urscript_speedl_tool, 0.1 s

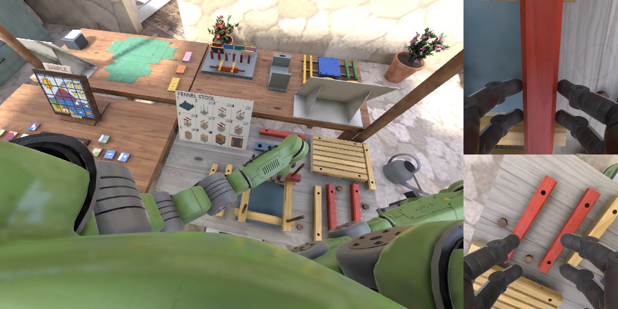R 593 661 83, 0 100 0, -95 0 -33, 41, tips 19 -29 146, 18 28 146, -18 28 146, -18 -29 146. L 211 764 276, -1 100 -1, 20 1 98, 34, tips 19 24 146, 18 -26 147, -18 -26 147, -18 24 146. Base. Camera 912, 0 90 44, 100 0 0

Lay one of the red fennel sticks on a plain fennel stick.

speedl(in_tool([-0.094, 0.090, 0.192, 0.00, -0.02, 0.94]), a=5) # right
rq_move(172) # right
set_thumb([0.000, 0.000, 0.000]) # right
set_index([0.000, 0.000, 0.000]) # right
set_middle([0.000, 0.000, 0.000]) # right
set_ring([0.000, 0.000, 0.000]) # right
speedl(in_tool([0.035, 0.023, -0.201, 0.00, 0.00, -0.04]), a=5) # left
rq_move(167) # left
set_thumb([0.000, 0.000, 0.000]) # left
set_index([0.000, 0.000, 0.000]) # left
set_middle([0.000, 0.000, 0.000]) # left
set_ring([0.000, 0.000, 0.000]) # left
set_base([0.000, 0.000, 0.00])
